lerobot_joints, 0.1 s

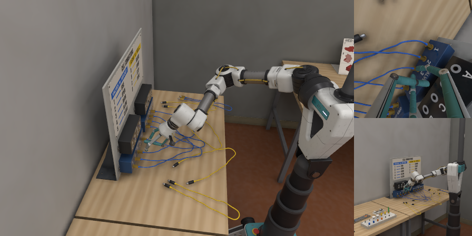R joints 68 44 -89 103 37 -73 83, 707 -213 87, 54 -12 -83, 81 -20 56, 35, tips 0 41 169, 14 8 200, -13 8 200. Torso joints 449. Base. Camera 662 789 1052, -7 -79 -61, -100 7 3
{"j1.pos": 68.1, "j2.pos": 43.7, "j3.pos": -88.8, "j4.pos": 103.4, "j5.pos": 36.6, "j6.pos": -72.9, "j7.pos": 83.0, "grip.pos": 20, "thumb_x.pos": 0.0, "thumb_y.pos": 40.7, "thumb_z.pos": 169.4, "index_x.pos": 13.7, "index_y.pos": 7.6, "index_z.pos": 199.7, "middle_x.pos": -13.0, "middle_y.pos": 7.9, "middle_z.pos": 199.8, "t1.pos": 449.3, "forward.pos": 0.0, "left.pos": 0.0, "turn_left.pos": 0.0}

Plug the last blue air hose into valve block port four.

{"j1.pos": 67.1, "j2.pos": 53.8, "j3.pos": -87.3, "j4.pos": 110.0, "j5.pos": 37.9, "j6.pos": -70.4, "j7.pos": 79.4, "grip.pos": 20, "thumb_x.pos": 0.0, "thumb_y.pos": 41.2, "thumb_z.pos": 169.7, "index_x.pos": 13.6, "index_y.pos": 7.7, "index_z.pos": 199.7, "middle_x.pos": -13.0, "middle_y.pos": 7.7, "middle_z.pos": 199.9, "t1.pos": 449.2, "forward.pos": 0.0, "left.pos": 0.2, "turn_left.pos": 0.0}
